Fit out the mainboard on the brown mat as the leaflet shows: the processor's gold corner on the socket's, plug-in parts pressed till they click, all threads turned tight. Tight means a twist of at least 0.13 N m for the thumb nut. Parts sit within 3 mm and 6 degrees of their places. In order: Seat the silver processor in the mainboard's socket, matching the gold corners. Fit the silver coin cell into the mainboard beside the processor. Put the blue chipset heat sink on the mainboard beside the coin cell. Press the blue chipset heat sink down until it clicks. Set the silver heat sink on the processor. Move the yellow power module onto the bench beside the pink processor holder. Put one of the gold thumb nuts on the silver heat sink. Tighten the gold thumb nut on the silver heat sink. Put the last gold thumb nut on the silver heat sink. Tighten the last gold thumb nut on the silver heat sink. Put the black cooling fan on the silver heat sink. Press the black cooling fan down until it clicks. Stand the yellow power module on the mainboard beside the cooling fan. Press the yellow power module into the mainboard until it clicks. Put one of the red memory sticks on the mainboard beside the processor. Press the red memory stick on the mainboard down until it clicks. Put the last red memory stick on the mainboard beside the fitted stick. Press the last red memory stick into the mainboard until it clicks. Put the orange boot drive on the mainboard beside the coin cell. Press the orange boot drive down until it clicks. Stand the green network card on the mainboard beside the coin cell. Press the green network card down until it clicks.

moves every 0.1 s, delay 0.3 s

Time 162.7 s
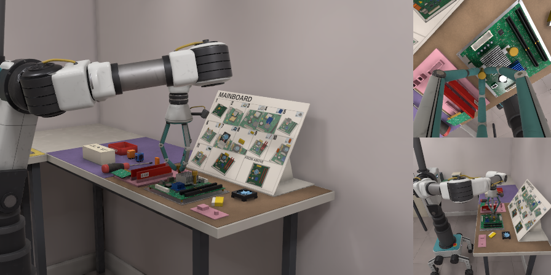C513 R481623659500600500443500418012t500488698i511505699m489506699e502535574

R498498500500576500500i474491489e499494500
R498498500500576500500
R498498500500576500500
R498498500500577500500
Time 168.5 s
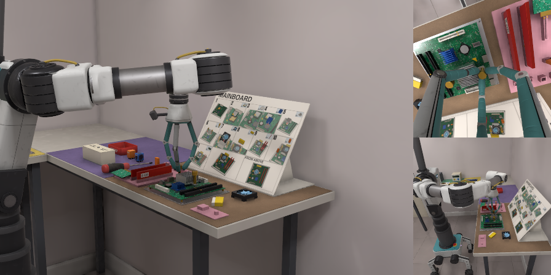C513 R481623659499600500516500599015t500487699i511507700m487507699e503541573

R499498500500576500500m521485490
R499498500500577500500i475488489e500497498
R499498500500577500500
R499498500499576500500
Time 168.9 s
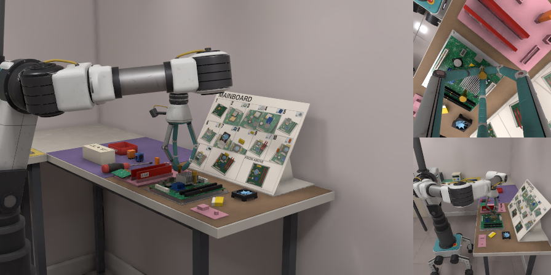C513 R480623659499600500575500566012t500489698i512505699m489508699e503540573

R499498499499576500500e499494501
R499498499500576500500
R498498499500577499500i474489489
R498498499500577500500
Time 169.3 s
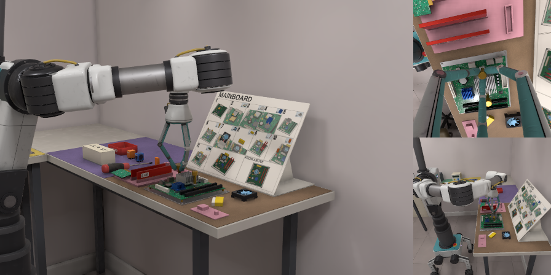C513 R480623659499600500599501489012t500489698i512505699m489507699e503539573

R498498499500577500500e499495501
R498498499500576500500
R498498499500576500500i474490489m520485490
R498498499500576500500
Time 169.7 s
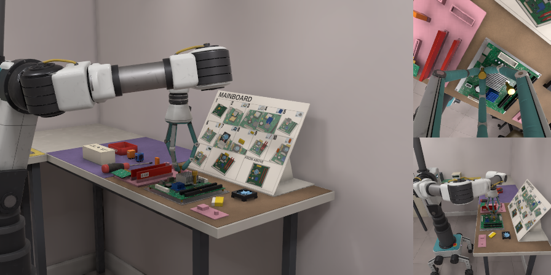C513 R481623659500600501559500419012t500488698i512505699m489507699e503537574

R498498499500577500500e499495501
R497498499500577500500
R497498499500577500500
R497498500500576500500
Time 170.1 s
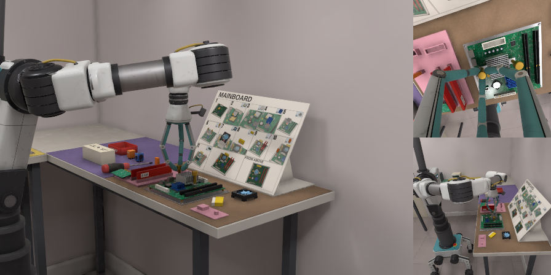C513 R481623659500600501481501402012t500488698i511505699m489506699e502536574

R497498500500576501500e499495501
R497498500500576501500
R498497500500577500500
R498497500500577500500
